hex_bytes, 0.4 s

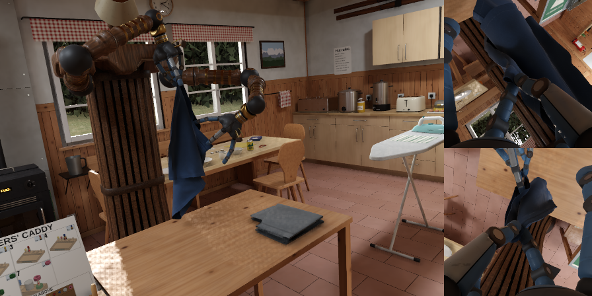R -202 -30 1517, 24 96 13, -95 26 -19, 0, tips 0 -6 181, 116 0 177, 0 12 183, -116 0 177. L -83 265 1504, -80 56 22, -28 -1 -96, 0, tips 0 5 180, 116 0 177, -2 -11 184, -116 0 177. Base. Camera 1481, -2 20 98, 100 10 0

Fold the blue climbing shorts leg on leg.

8959127FC7CF841AF9FF98008008008008008008008008008008008007DA9F37738C091E87DFFF800800800800800800800800800800800800800800800
